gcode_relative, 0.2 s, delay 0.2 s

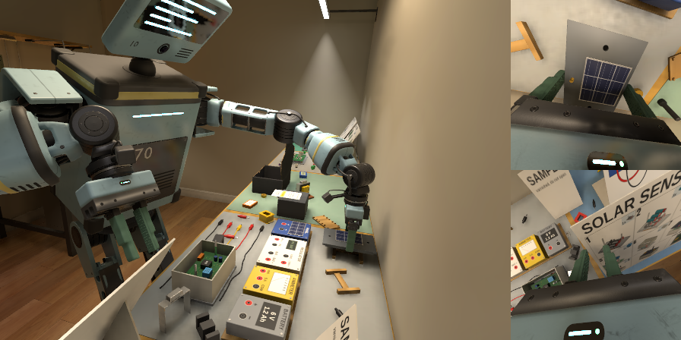R 453 -291 242, 56 -4 -83, 0 -100 5, 27. L 632 315 52, 0 0 -100, -31 95 0, 105. Base. Camera 823 -537 505, -52 80 -29, 83 56 5

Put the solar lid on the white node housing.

T2 G91 G1 X-23.0 Y-28.1 Z25.9 A0.0 B0.3 C7.0 S95.3
